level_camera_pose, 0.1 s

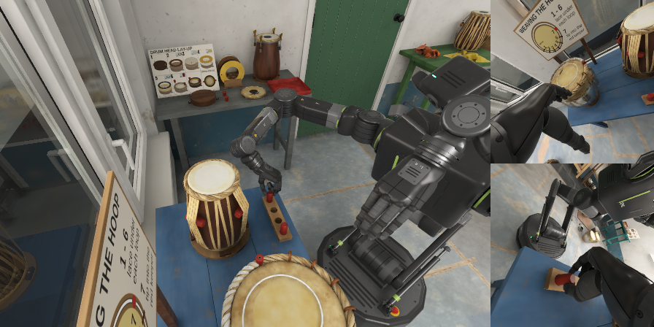R 81 740 652, -2 96 -27, 100 0 -5, 9, tips 15 29 124, 15 64 125, 6 44 74, -10 40 66, -21 39 60. L 271 433 324, 0 100 0, 84 0 54, 96, tips 15 12 123, 21 -106 124, 4 -106 125, -13 -107 122, -28 -104 102. Base. Camera 802, -1 67 74, 100 2 0
R520685413498596473600500495009t500500500i500500500m500500500r500500500l500500500 L568608331500600500584500554096t500500500i500500500m500500500r500500500l500500500 B500500500

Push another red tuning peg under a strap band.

R520683413498596473600500495000t501508498i501493499m500500497r500500497l501500497
